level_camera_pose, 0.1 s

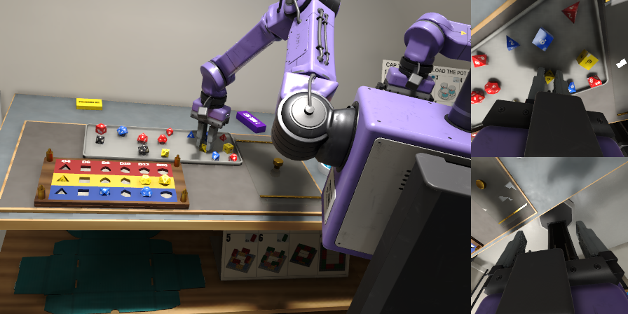R 448 405 963, 0 100 0, 99 0 -15, 94. L 34 632 1129, 0 100 0, 90 0 -43, 20. Base. Camera 1519, 10 50 86, 98 -19 0
R612601491500600500599500485094 L509658532500600500590500457020 B500500500

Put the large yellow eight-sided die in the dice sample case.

L508653532500600500591500457015
